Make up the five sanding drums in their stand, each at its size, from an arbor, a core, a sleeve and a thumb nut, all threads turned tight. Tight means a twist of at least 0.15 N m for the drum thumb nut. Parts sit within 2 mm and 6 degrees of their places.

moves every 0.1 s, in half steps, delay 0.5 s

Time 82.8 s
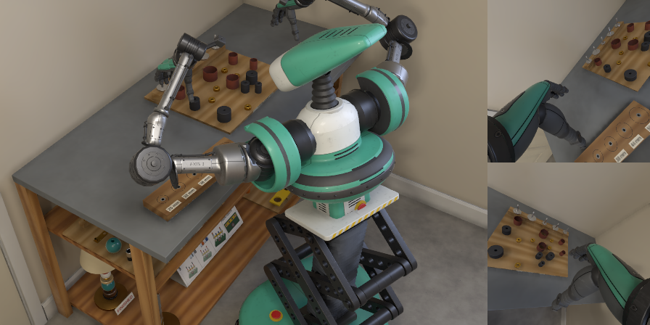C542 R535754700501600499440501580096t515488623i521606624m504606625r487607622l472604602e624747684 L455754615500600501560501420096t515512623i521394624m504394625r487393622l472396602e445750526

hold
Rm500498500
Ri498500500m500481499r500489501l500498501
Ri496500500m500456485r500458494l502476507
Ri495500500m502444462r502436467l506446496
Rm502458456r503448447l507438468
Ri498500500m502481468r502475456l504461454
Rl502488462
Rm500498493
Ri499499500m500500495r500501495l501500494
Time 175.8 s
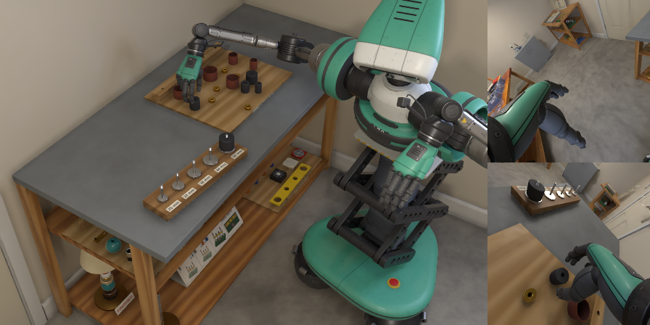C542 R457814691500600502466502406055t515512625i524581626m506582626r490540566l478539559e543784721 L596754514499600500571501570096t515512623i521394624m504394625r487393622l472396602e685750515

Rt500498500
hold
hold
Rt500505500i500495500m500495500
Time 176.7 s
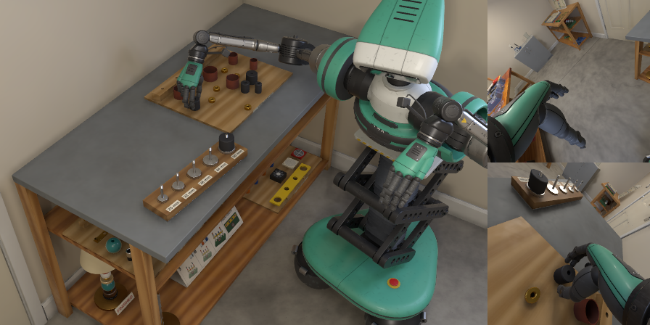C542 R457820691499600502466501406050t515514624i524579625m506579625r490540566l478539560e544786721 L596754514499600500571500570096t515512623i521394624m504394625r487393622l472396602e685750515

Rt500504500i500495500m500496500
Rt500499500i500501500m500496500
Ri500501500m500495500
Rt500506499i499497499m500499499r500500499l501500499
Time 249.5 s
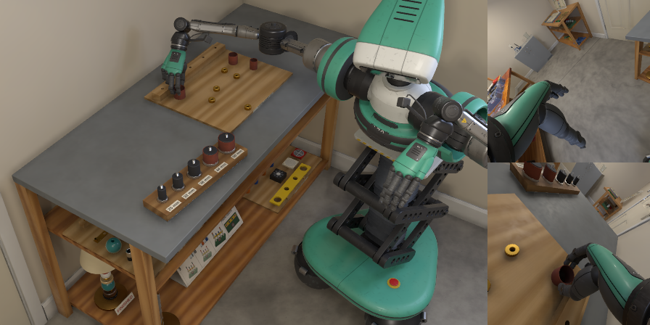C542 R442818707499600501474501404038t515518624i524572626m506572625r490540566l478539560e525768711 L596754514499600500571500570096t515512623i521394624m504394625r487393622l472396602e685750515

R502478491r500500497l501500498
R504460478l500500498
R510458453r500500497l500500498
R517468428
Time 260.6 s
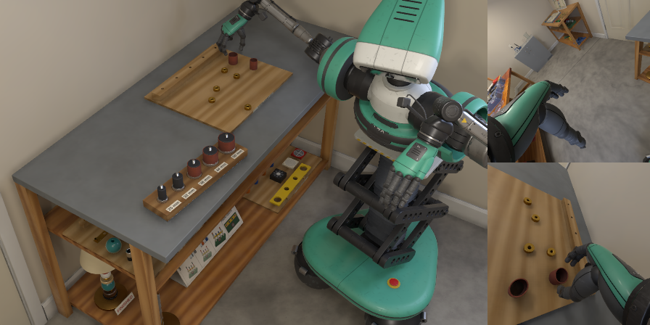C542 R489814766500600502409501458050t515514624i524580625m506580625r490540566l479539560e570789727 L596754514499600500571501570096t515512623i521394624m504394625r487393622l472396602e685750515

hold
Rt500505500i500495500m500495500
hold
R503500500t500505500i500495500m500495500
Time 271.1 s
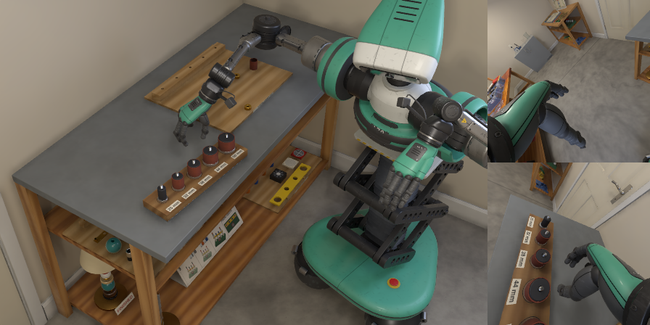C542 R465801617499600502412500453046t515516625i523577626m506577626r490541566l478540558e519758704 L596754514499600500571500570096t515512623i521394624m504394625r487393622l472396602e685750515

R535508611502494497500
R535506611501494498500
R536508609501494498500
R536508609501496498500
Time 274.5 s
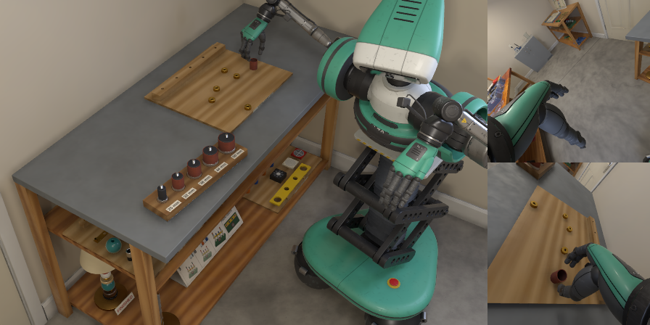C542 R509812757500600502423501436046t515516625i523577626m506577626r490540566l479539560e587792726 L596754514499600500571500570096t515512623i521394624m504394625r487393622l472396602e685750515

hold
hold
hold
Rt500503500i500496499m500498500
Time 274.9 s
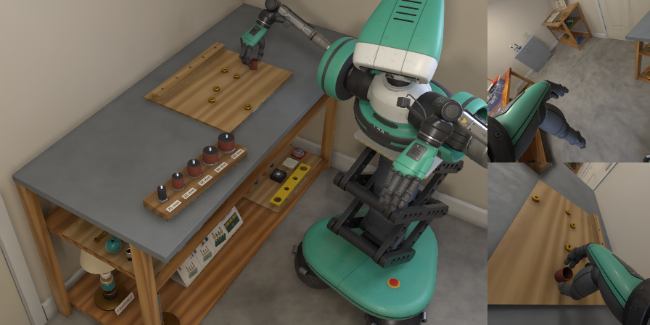C542 R509819757500600502423501436040t515520624i523575626m506575625r490541566l479539560e587795725 L596754514499600500571500570096t515512623i521394624m504394625r487393622l472396602e685750515

Rt500505500i500494499m500495500
R502500501i500495500
Rt500504500i500496500m500495500
Rt500503500i500497500m500495500
Rt500503500i500496500m500495500
Rt500504500i500496500m500495500
Ri500496500m500495500
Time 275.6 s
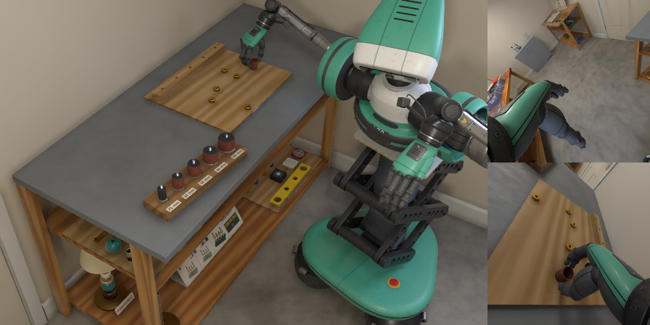C542 R509820757500600502423501436037t515521624i523572625m506573625r490540566l479539560e587795724 L596754514499600500571500570096t515512623i521394624m504394625r487393622l472396602e685750515

Rt499500500i501500500m500499500
Rt500505499i500499500m500499499r500500499l500500499
Rt501510498i499497499m500497498r500500497l500500497
Rt501512497i499495499m500495498l501500497
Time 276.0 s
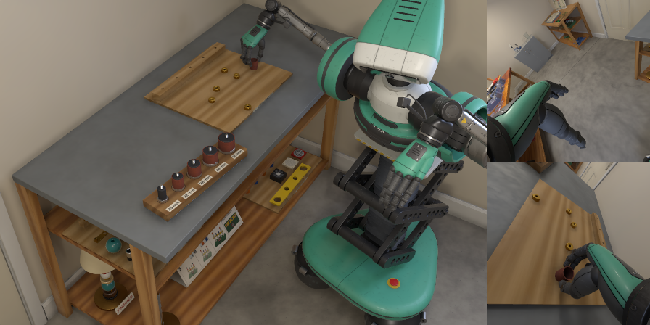C542 R509820757500600502423501436027t515525624i523567625m506567625r490540566l479539560e587795724 L596754514499600500571500570096t515512623i521394624m504394625r487393622l472396602e685750515

Rr500500497
Rt501511497i499494498m499494498r500500497l501501497
R500494497i499493498
R496476489r500500497
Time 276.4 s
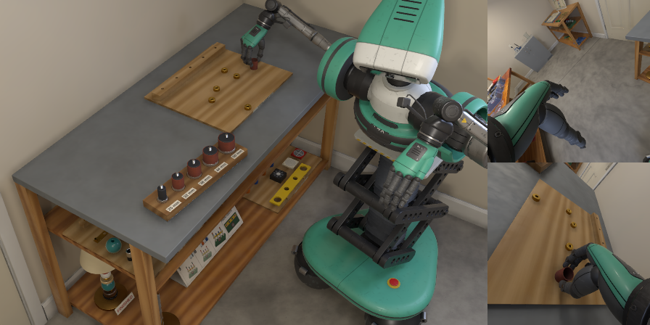C542 R509820757500600502423501436025t515525624i524566625m507565625r490540566l479539559e587795724 L596754514499600500571500570096t515512623i521394624m504394625r487393622l472396602e685750515

R492458477i499494499r500500497l500500498
R481460448
R471476421r500501497l500500498
R468488406
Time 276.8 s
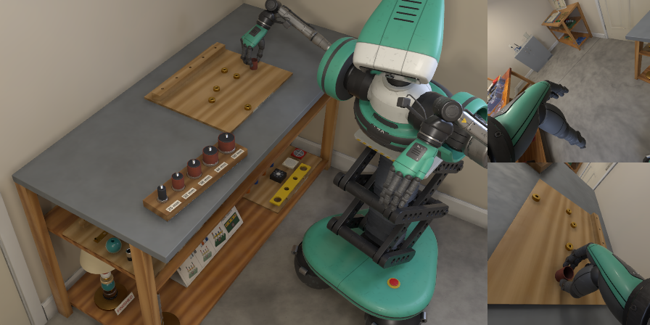C542 R509820757500600502423501436023t515527624i524565625m506565625r490540562l479539556e587795724 L596754514499600500571500570096t515512623i521394624m504394625r487393622l472396602e685750515

R466490405
R468490406t500510498r499501499l500501499
R467490411
R473492425
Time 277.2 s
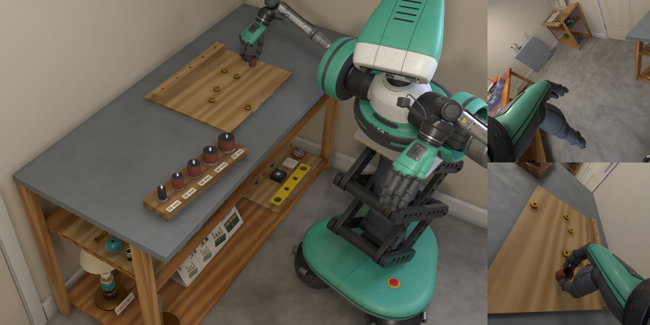C542 R507813751500600502423501436023t515527624i524565626m506564625r490540559l479540553e588794725 L596754514499600500571501570096t515512623i521394624m504394625r487393622l472396602e685750515

R481494446r500502499l500501499
R489496472
hold
hold
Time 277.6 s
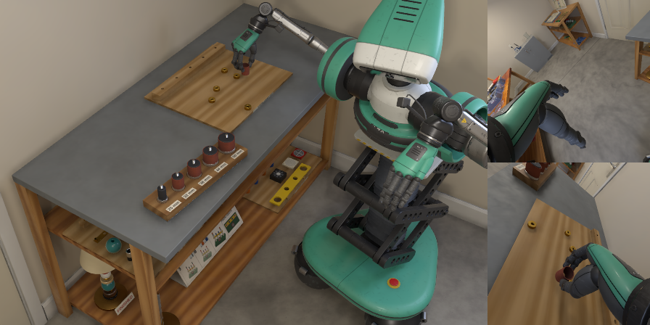C542 R500811732500600502423502436023t515527624i523565626m506564625r490541557l479540552e587798723 L596754514500600500571500570096t515512623i521394624m504394625r487393622l472396602e685750515

R502500501
R501500496
R490496473
R479494444
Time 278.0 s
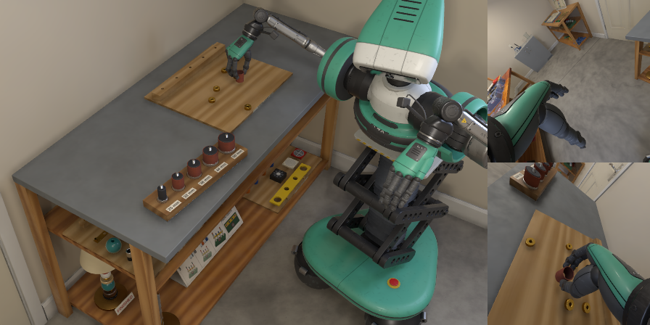C542 R496810720500600502423501436023t515527624i523565626m506564625r490543556l478542551e586799722 L596754514499600500571500570096t515512623i521394624m504394625r487393622l472396602e685750515

R469490417e478494506
R466490402
R463488395
R462488394
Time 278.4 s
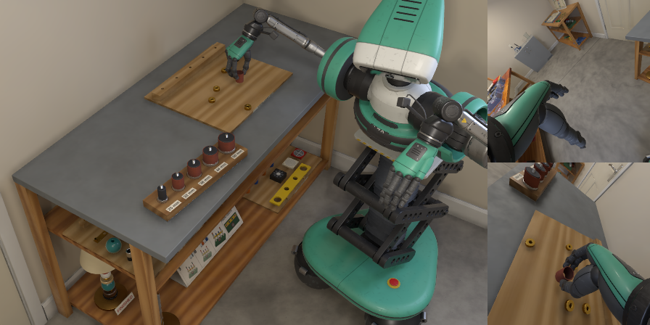C542 R496810720500600502423501436023t515527624i523565626m506564625r490543556l478542551e586800722 L596754514499600500571501570096t515512623i521394624m504394625r487393622l472396602e685750515

R462488394
R462488394
R463488393
R463488393
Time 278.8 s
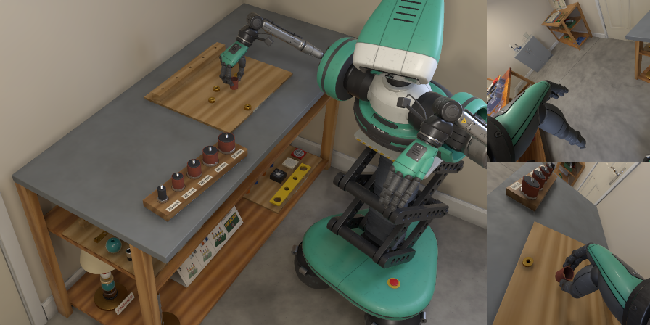C542 R491809705500600502423501436023t515527624i523565626m506564625r490543556l478542551e581799723 L596754514500600500571500570096t515512623i521394624m504394625r487393622l472396602e685750515

R463488395e426464499
R463488395e421454496
R463490395
R460490396
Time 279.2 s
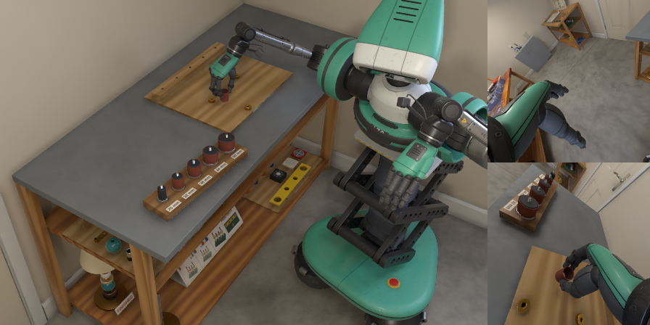C542 R483807683500600502423502436023t515527624i523565626m506564625r490543556l478542551e570797724 L596754514499600500571501570096t515512623i521394624m504394625r487393622l472396602e685750515

R462488394
R462486394
R462486394
R460488396
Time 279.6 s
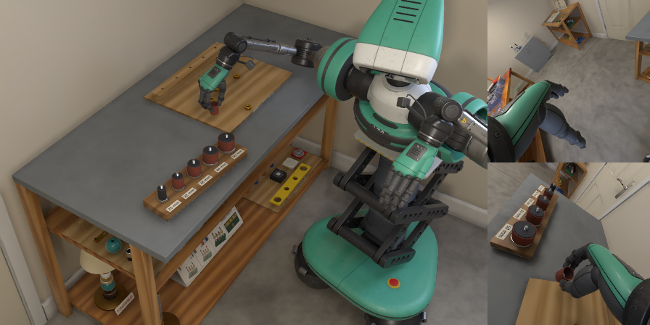C542 R476805660501600502423502436023t515527624i523565626m506564625r490543556l478542551e554789724 L596754514499600500571501570096t515512623i521394624m504394625r487393622l472396602e685750515

R460488396500500503500
R462486394
R462486394
R462488394e447428413
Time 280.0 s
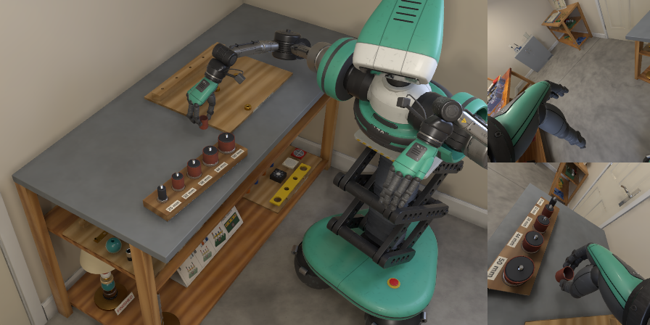C542 R468803639501600502423502436023t515527624i523565626m506564625r490543556l478542551e536778718 L596754514499600500571501570096t515512623i521394624m504394625r487393622l472396602e685750515

R462488394
R462488394
R459486395498500503500
R460486396
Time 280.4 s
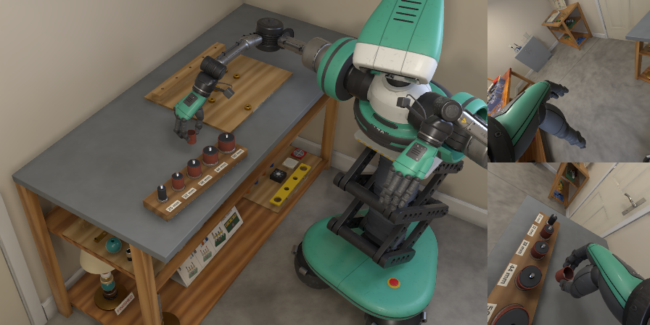C542 R460801617500600503423502436023t515527624i523565626m506564625r490543556l478542551e520760706 L596754514500600500571501570096t515512623i521394624m504394625r487393622l472396602e685750515

R464486401
R469490412
R476506435
R484520461
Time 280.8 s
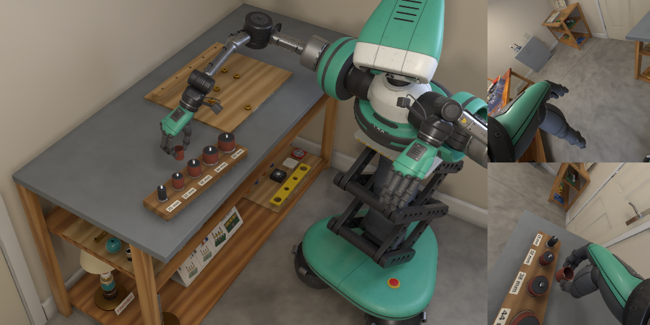C542 R453799595500600503423502436023t515527624i523565626m506564625r490543556l478542551e510747686 L596754514499600500571501570096t515512623i521394624m504394625r487393622l472396602e685750515

R490518483t500511497m501496499
R495506496
hold
hold
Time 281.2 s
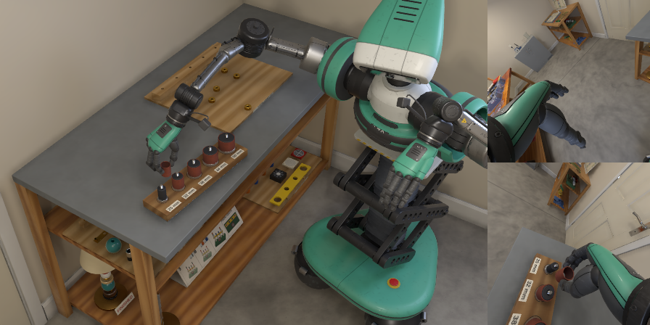C542 R446797574500600503423501436023t515527624i523565626m506564625r490543556l478542551e507742664 L596754514500600500571501570096t515512623i521394624m504394625r487393622l472396602e685750515

hold
R500500500
hold
hold
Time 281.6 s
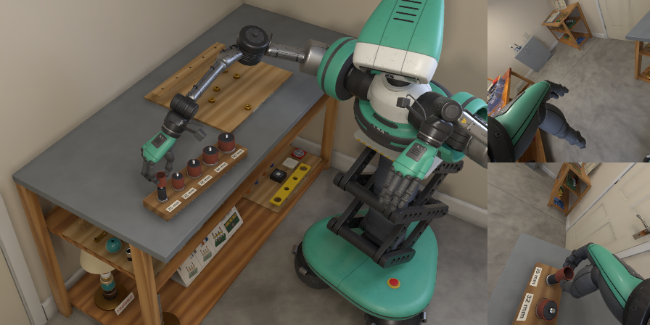C542 R444800569499600502423501436023t514527624i523565626m507565625r490543556l478542551e506743657 L596754514500600500571500570096t515512623i521394624m504394625r487393622l472396602e685750515

R499504502497500500500
R499512502
R499516504497500500500
R499516502496500502500t502510498m499494498
R499516502
R500516500
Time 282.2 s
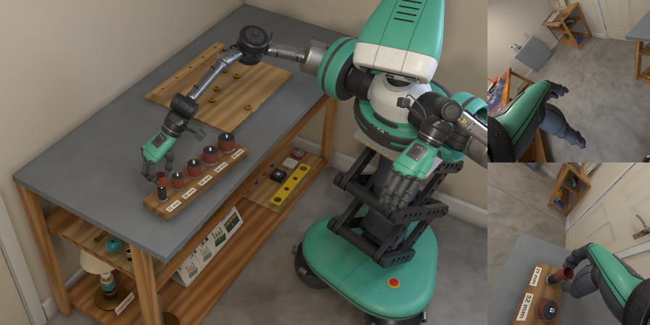C542 R444800569499600502423501436023t514527624i523565626m507565625r490543556l478542551e506743657 L596754514499600500571500570096t515512623i521394624m504394625r487393622l472396602e685750515

R502522501
R502528501
R500536503
R499538502
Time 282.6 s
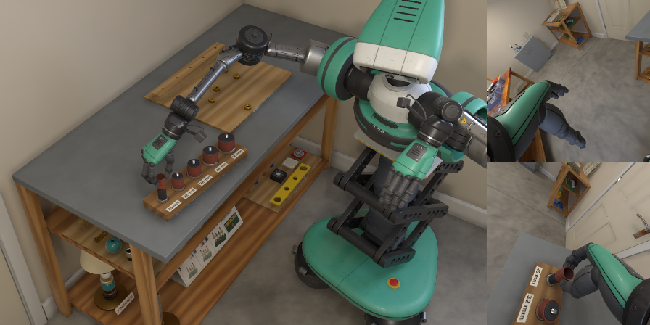C542 R443803569499600500423499436023t514527624i523565626m507565625r490543556l478542551e506744659 L596754514499600500571500570096t515512623i521394624m504394625r487393622l472396602e685750515

R500530500
R500518500
hold
hold
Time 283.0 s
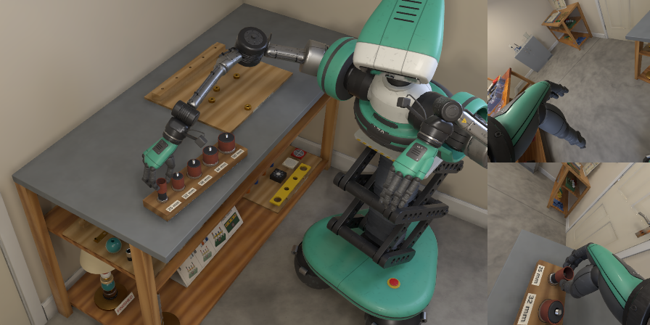C542 R444808569498600499423498436023t515527624i523565626m506564625r490543556l478542551e506746659 L596754514499600500571500570096t515512623i521394624m504394625r487393622l472396602e685750515

hold
hold
hold
hold
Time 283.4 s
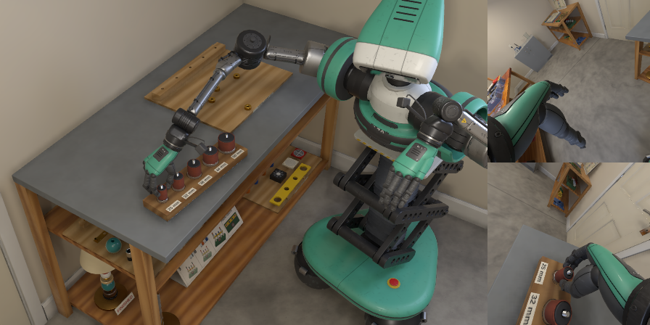C542 R443814570498600499423498436023t515527624i523565626m506564625r490543556l478542551e505747658 L596754514499600500571500570096t515512623i521394624m504394625r487393622l472396602e685750515

hold
Rt500506499i500497499m500498499
R500498500t499500500i500499500m500499500
Rt500499500i500501500m500501500
Rt500498500i500502500m500502500
R502498501t500498500i500503500m500503500
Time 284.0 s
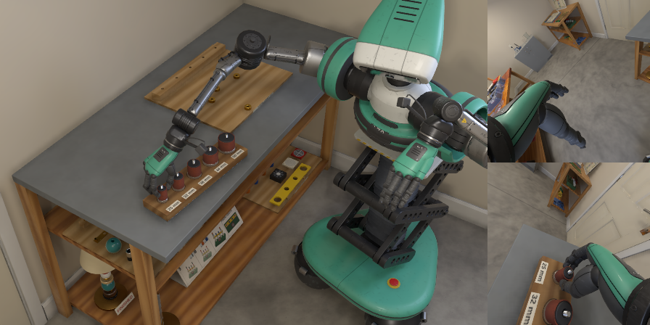C542 R443814570498600499423498436023t515527624i523565626m506564625r490543556l478542551e505748658 L596754514499600500571500570096t515512623i521394624m504394625r487393622l472396602e685750515

R502494501t500498500i500503500m500503500
R502474501t500495500i500507500m500507500r500498504l500499503
R502450507t500496500r500499503e500492513
R506436529r500498507l501498506
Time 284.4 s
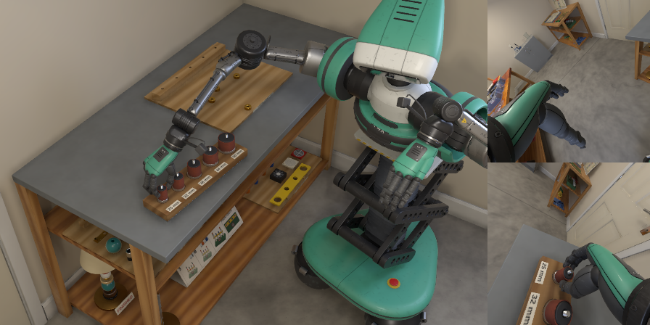C542 R443814570498600499423498436026t515525624i524566626m506565626r490543556l478542551e505748658 L596754514499600500571500570096t515512623i521394624m504394625r487393622l472396602e685750515

R513438557r500499504l500499503
R519460584501498498500r500500504l501498503
R524488602r500500502l501499503
R524508612r500500502
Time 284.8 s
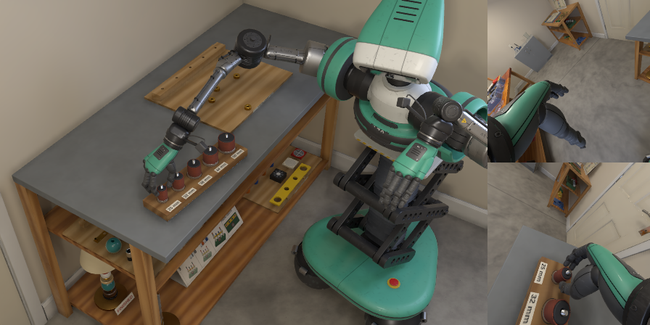C542 R444811570498600499423498436034t515521624i524571626m506571626r490542558l478541552e505747659 L596754514500600500571500570096t515512623i521394624m504394625r487393622l472396602e685750515

R524510612501498498500r500500502
R525510611r500500502l500500501
R525510611r500499501
R525512611501498498500r500499501
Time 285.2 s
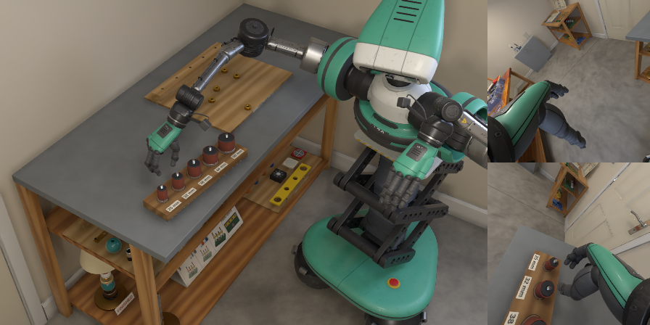C542 R446801583498600499424498435039t514520624i524574626m506573626r490541563l478539557e507744671 L596754514499600500571500570096t515512623i521394624m504394625r487393622l472396602e685750515

R525510611
R525510611502498497500
R524510612e563574559
R525510614501498498500e569566554
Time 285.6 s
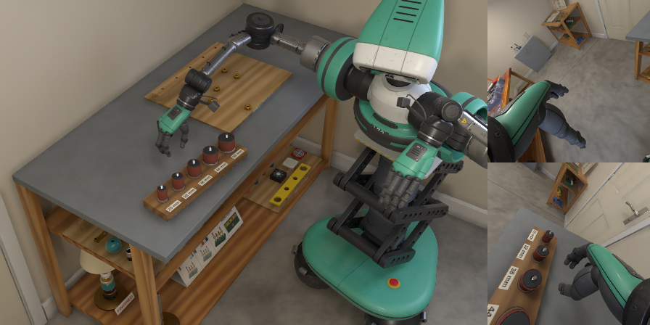C542 R451802605498600499424498435039t514519624i524574626m506573626r490541565l479539559e513751693 L596754514499600500571500570096t515512623i521394624m504394625r487393622l472396602e685750515

R525510614501498498500e573562547
R524512615
R524508612501498498500
R524510612
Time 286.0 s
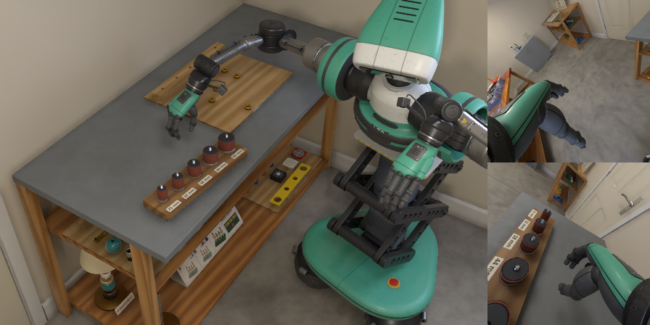C542 R456804628499600500425499434039t514519624i524574626m506573626r490540566l479539559e524766710 L596754514499600500571500570096t515512623i521394624m504394625r487393622l472396602e685750515

R524510612503498500500
R524510612
R524508612502498497500
R524508612e548518509
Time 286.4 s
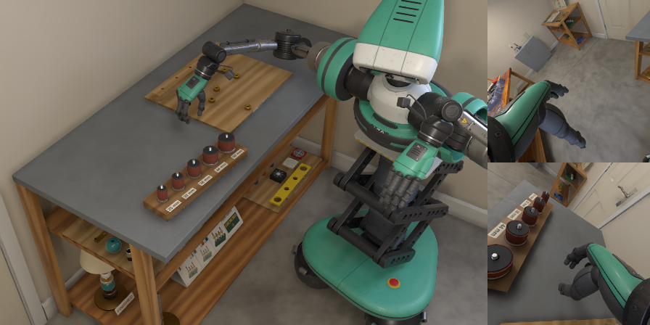C542 R460805651499600499426499433039t514519624i524574626m506573626r490540566l479539559e538780720 L596754514499600500571500570096t515512623i521394624m504394625r487393622l472396602e685750515

R524508612501498498500e546510509
R524510612
R525508611
R525508611501498498500
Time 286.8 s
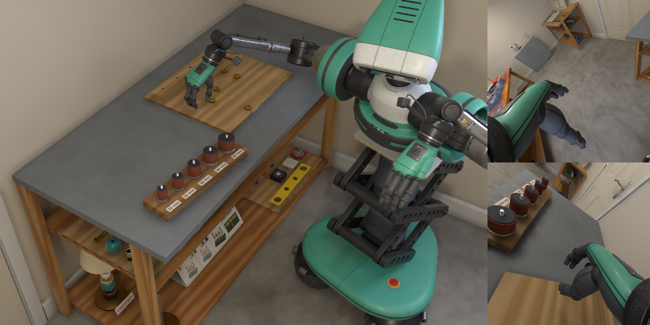C542 R465807674498600500426499432039t514519624i524574626m506573626r490540566l479539559e552789723 L596754514499600500571500570096t515512623i521394624m504394625r487393622l472396602e685750515

R523508610
R523508610
R523508610503498500500
R523508610
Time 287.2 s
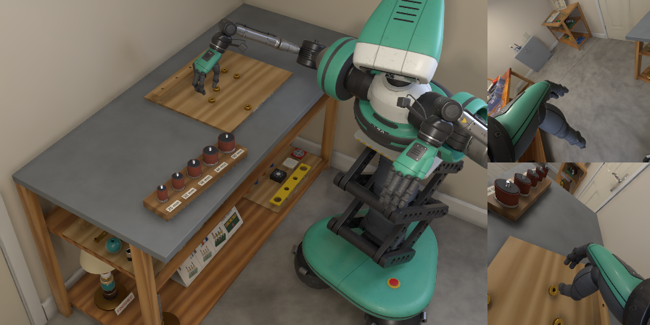C542 R470809697499600500427500432039t514519624i524574626m506573626r490540566l479539559e562793725 L596754514499600500571500570096t515512623i521394624m504394625r487393622l472396602e685750515

R523508610
R523508607
R522510598501498498500
R515520571
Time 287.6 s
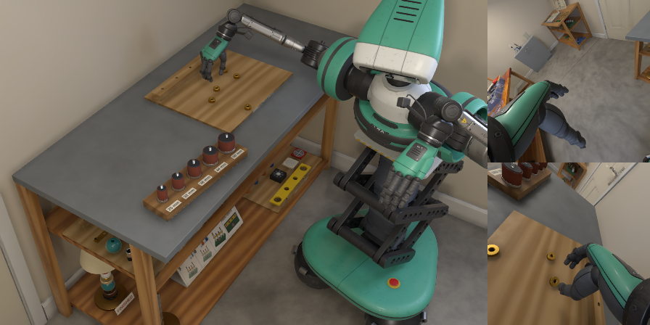C542 R475810720500600501428500431039t514519624i524574626m506573626r490540566l479539559e566794725 L596754514499600500571500570096t515512623i521394624m504394625r487393622l472396602e685750515

R509528539
R504522515
hold
hold
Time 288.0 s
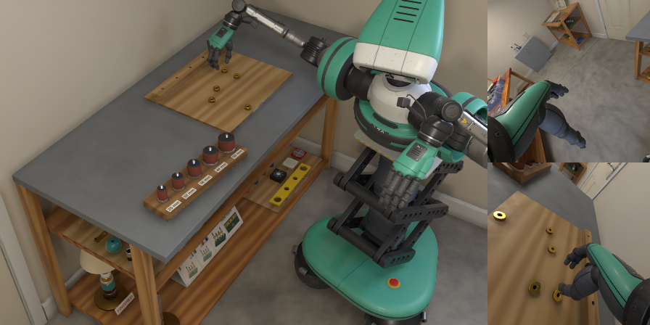C542 R479812742500600501428500430039t514519624i524574626m506573626r490540566l479539559e566791726 L596754514499600500571500570096t515512623i521394624m504394625r487393622l472396602e685750515

hold
hold
hold
hold
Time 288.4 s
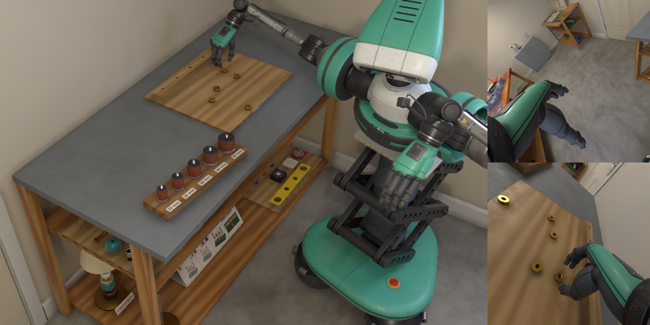C542 R481816750500600501429501430039t514519624i524574626m506573626r490540566l479539559e564789727 L596754514499600500571500570096t515512623i521394624m504394625r487393622l472396602e685750515

R498516499t501501500i500499500m500499500e507500500
R498532499
R500540500
R500534500t500501500
R499522502
hold
R500500500
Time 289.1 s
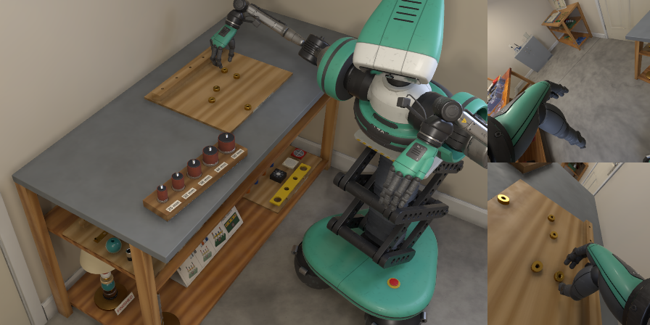C542 R481817749500600502429501430039t515520624i524574626m506573626r490540566l479539559e564789727 L596754514499600500571500570096t515512623i521394624m504394625r487393622l472396602e685750515

hold
Rt500503500i500496500m500497500
R502500501t500505500i500494500m500495500
Rm500495500
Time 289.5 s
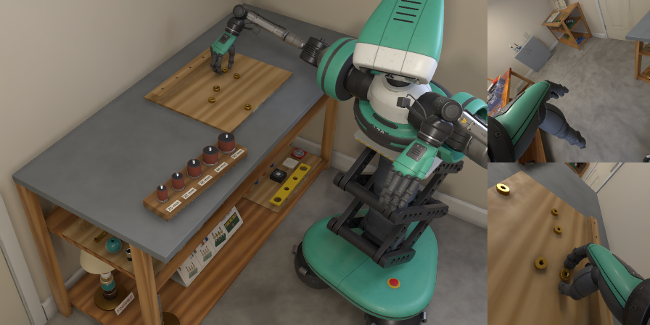C542 R481824750500600502429501430037t515521624i524573626m506572625r490540566l479539559e565791726 L596754514499600500571501570096t515512623i521394624m504394625r487393622l472396602e685750515

Rt500505500i500494500m500495500
Rt500504500i500494500m500495500
Rt500504500i500494500m500495500
Rt500504500i500493500m500495500
Rt499500500i500493500m500494500
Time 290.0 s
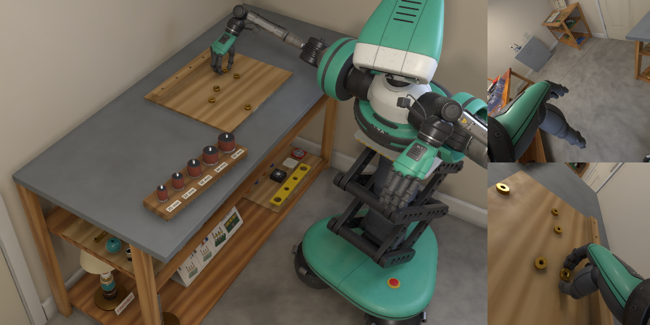C542 R481824750500600502429501430030t515524624i524569626m506569625r490540566l479539559e565791726 L596754514499600500571500570096t515512623i521394624m504394625r487393622l472396602e685750515

Rt500504499i499496499m500498499
Rt501511497i499496498m500497498r500500498l500501498
Rt502517495i498495497m500496497r500500497l501500497
Rm500495497l501501497
